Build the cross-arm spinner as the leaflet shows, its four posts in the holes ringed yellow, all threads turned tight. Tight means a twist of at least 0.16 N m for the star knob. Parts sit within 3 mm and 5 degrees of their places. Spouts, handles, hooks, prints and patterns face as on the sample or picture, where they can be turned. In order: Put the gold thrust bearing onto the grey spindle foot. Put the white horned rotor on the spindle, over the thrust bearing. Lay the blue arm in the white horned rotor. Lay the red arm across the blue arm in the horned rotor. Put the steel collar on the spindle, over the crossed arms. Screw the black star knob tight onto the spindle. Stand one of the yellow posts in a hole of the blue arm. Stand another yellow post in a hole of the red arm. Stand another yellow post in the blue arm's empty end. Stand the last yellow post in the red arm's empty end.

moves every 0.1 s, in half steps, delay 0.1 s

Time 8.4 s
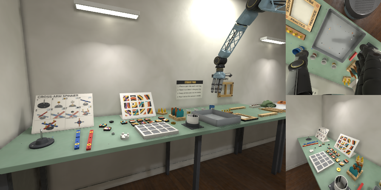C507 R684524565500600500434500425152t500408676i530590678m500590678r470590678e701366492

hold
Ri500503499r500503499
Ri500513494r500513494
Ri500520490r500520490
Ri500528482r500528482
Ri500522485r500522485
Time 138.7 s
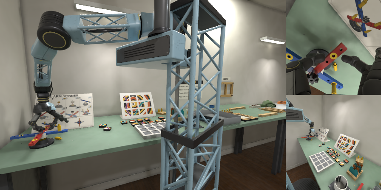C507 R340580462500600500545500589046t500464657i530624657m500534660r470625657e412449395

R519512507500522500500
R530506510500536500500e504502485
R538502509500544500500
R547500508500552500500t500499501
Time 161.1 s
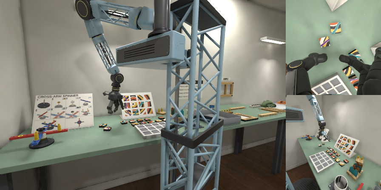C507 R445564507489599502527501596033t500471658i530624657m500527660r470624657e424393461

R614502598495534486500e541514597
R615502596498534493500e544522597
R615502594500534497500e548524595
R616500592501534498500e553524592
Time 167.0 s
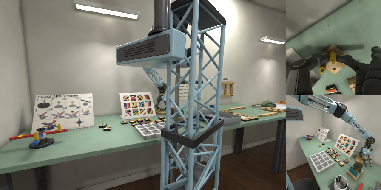C507 R557588621501600500598499483011t500480657i530615664m500515659r470615664e504454541

Ri500492505r500492505
R500496500i500492505r500492505e496504499
R500474500i500492505r500492505e488484499
R498450496500498500500i500492505r500492505e480462500
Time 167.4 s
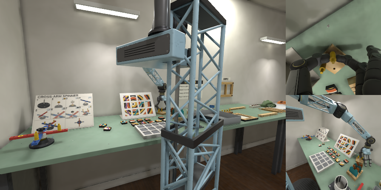C507 R557587621501600500598499483011t500480657i530606671m500514659r470606671e504454541

R500428477500486500500r500493504e468430498
R499424452500470500500e458416495
R489430429500456500500
R470446408498446499500e434408477
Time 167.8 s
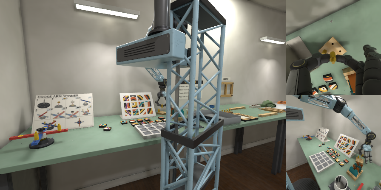C507 R557573615500600501600500496011t500480657i530599675m500514659r470599675e498441540

R444460399497442498500e420416466
R418470396497444498500e412424457
R402476401497448498500e414424451
R393484402497452498500e419432448
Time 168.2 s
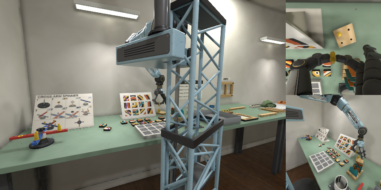C507 R544565595501600502594498535011t500480657i530599675m500514659r470598675e483423534

R391488408497456500500e420440443
R389492409497458500500e424448441
R387494410498460499500e426454438
R388494413498460499500e429456435
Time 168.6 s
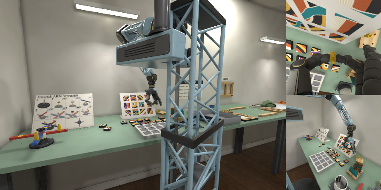C507 R522563576501600502578498563011t500480657i530599675m500514659r470598675e467409523

R388494413498460499500e433460433
R386496415497460500500e437460431
R386498415497462500500e438466430
R385498416500462500500e441468426
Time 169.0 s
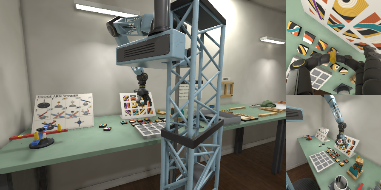C507 R499562559501600502557497582011t500480657i530599675m500514659r470598675e453400509

R386498415500460500500e443470423
R386498415497460500500e447472421
R387498418497462500500e450476421
R386498419500462500500e452478418
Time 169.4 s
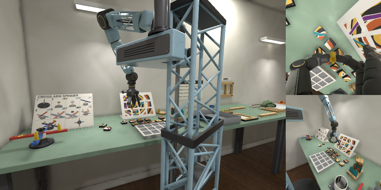C507 R475562541501600502532498595011t500480657i530599675m500514659r470598675e441394493

R385500416500460500500e454482416
R387500418500460500500e458486414
R384500421499460502500e460488414
R384500421499460502500e463492413
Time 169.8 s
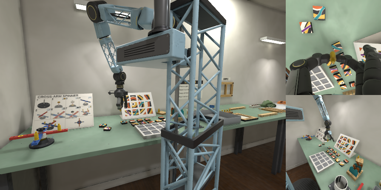C507 R451561524501600503504497600011t500480657i530599675m500514659r470598675e431390475

R383500420499460502500e464494412
R383502422500460500500e467498412
R382504424502460501500e470504411
R381504425502460501500e471510410
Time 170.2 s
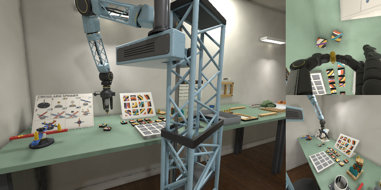C507 R427562508500600503475497597011t500480657i530599675m500514659r470598675e423389457

R379504427500462503500e473516411
R379506427499462502500e474524412
R378508429500460500500e478528417
R376508432502460501500e482530423
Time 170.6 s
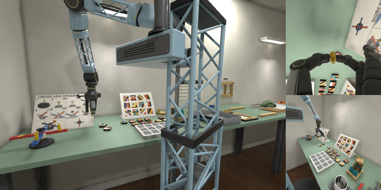C507 R402563493498600502449497586011t500480657i530599675m500514659r470598675e418393438

R376508435500460503500m500477485r500499500e482538428
R376508437500460503500e485540435
R376510437499462502500
R375510439500462503500t500513494r500497501
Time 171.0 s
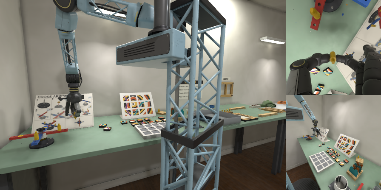C507 R376565479497600502427497568011t500480657i530599675m500514659r470597675e414401421

R374510441500462503500e488556460
R374510441500462503500
R385510446500464503500
R399512455500470503500
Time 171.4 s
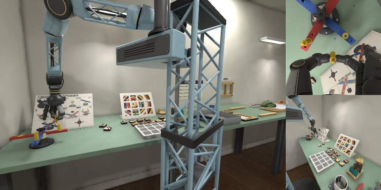C507 R350567467497600501411497546011t500480657i530599675m500514659r470595676e411412413

R431516472499480502500
R459520484499488502500
R484514495
R496504499500498503500
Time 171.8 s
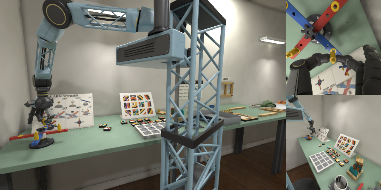C507 R337571461497600501406497533011t500480657i530599675m500514659r470594676e410422412

Re501500493
R502500501
hold
hold
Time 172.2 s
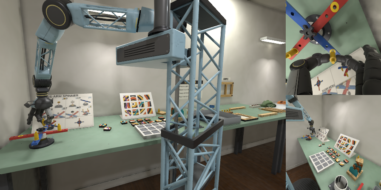C507 R337571461496600501406496533011t500480657i530599675m500514659r470594676e410423411

hold
hold
R503500502
hold
hold
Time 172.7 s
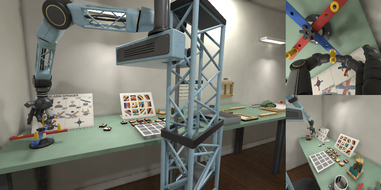C507 R337571461496600501406496533011t500480657i530599675m500514659r470594676e410423411

hold
R498502499
R498504499499500502500
R500506500
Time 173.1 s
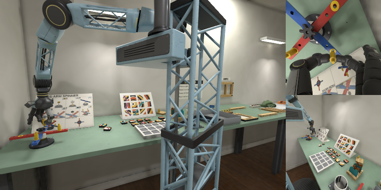C507 R337571461496600501406496533011t500480657i530599675m500514659r470594676e410423411

R502506501
R502506501
hold
R500502503
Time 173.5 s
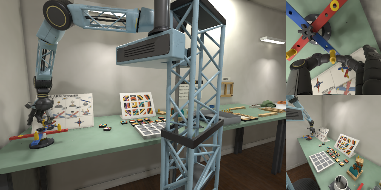C507 R337572461495600500406495533011t500480657i530599675m500514659r470594676e409424412

R500504503
hold
R500504500
R500504500
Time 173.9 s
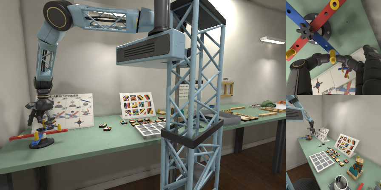C507 R337573462495600500406495533011t500480657i530599675m500514659r470594676e409425413

R501506498
R500508500
R501510498
R501514498
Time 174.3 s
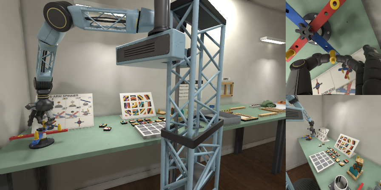C507 R337574462495600500406495533011t500480657i530599675m500514659r470594676e409426413

R501514498
R501516498
R501516498
R501516498
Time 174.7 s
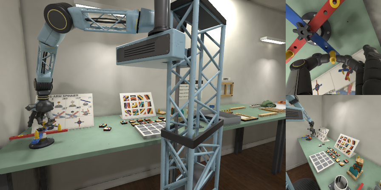C507 R337576462495600500406495533011t500480657i530599675m500515659r470594676e409427413

R501516498
hold
hold
R501502498
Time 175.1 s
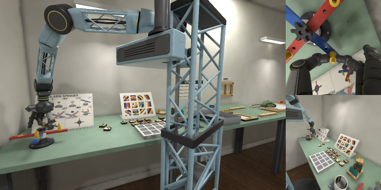C507 R337577462495600500406495533011t500480657i530599675m500515659r470594676e409428414

R501496498
R501492498
R503490500
R501488498
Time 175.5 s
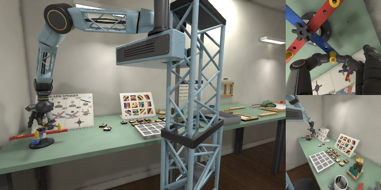C507 R337576462495600500406495533011t500480657i530599675m500514659r470594676e409427413

R500490500
hold
hold
hold
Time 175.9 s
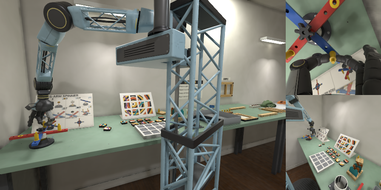C507 R337575462495600500406495533011t500480657i530599675m500514659r470594676e409426413

R500498500
hold
hold
R498496499
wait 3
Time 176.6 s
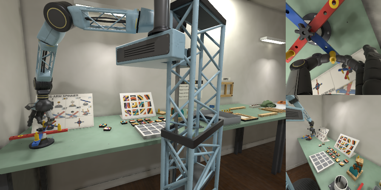C507 R337574461495600500406495533011t500480657i530599675m500514659r470594676e409425413

R500502500t500506497m500487493
R500504500t500499500m500499500
R502506501m500500501
R503504500m500501500
Rt500499500
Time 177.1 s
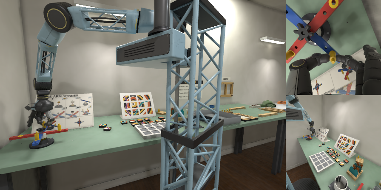C507 R337575461495600500406495533014t500478658i530599675m500516660r470594676e409426413

Rm500500499
R500500500t500495500i500502499m500504499r500502499
Rt500490501i500513492m500510499r500515492
Rt500492500i500515491m500512499r500517491
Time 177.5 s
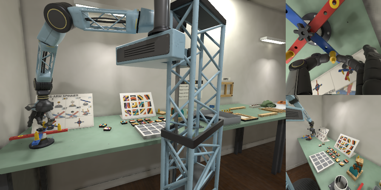C507 R337575461495600500406495533017t500477657i530599675m500518660r470595676e409426413

Rt500496500i500514490m500507500r500517490
Ri500512491m500502501r500516489
R500488500t500501500i500506495r500513490
R500466500r500510492e504474488
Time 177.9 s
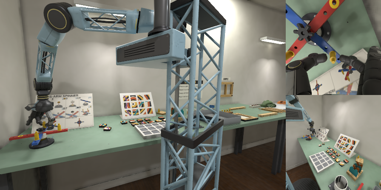C507 R337575461495600500406495533034t500470657i530614666m500527660r470614665e409426413

R511448509500498500500i500506495e505454494
R532446524500494500500i500505496e507440508
R558458550500488500500i500505496e508434529
R583474569500482500500i500505496e510434549
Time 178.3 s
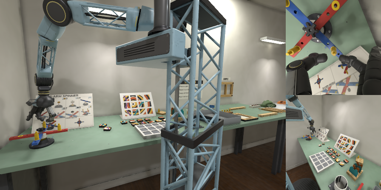C507 R340567463495600500405495531032t500471657i530618663m500527660r470624658e410418413

R603486579500478497500i500505495e513438565
R612496584500476497500e515444579
R616500582500474497500i500504496e517450589
R619502579500474497500e523450594
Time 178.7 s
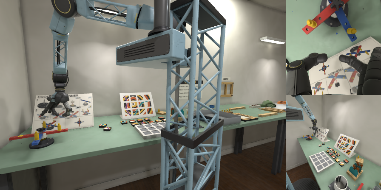C507 R359563478495600500401495516032t500471658i530621660m500527660r470624657e413404426

R618500576501474498500e529454600
R619500574501476498500e535456605
R621500573500476497500i500505496e540462609
R621500573500474497500e546466611
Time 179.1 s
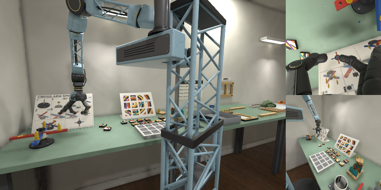C507 R383564494495600500400495498032t500471658i530621660m500527660r470624657e419394447

R621500573500474497500i500503497e553470612
R622500571500474497500e562474616
R622500571498474499500e569476614
R622498571500474500500
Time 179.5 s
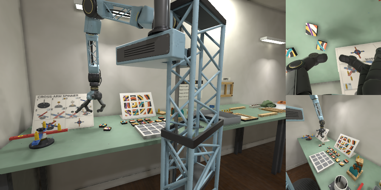C507 R408564509497600499402497479032t500471658i530625657m500527660r470624657e430387471

R622500571501476498500
R621498573501476498500
R621498573500474497500
R622498571498474499500
